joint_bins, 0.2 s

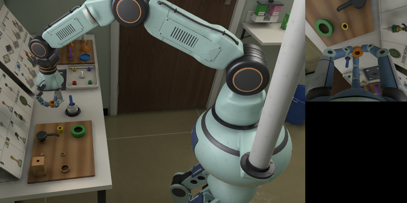R joints 0 57 65 -1 51 26, 629 -1 114, 1 -1 -100, 91 -43 1, 22, tips 0 -16 145, 19 11 146, -17 9 146. Torso joints 292. Base. Camera 142 754 835, 10 -77 -63, -97 -21 10

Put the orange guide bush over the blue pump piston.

141 117 147 130 121 109 14 128 128 128 128 128 128 128 128 128 128 128 128 128
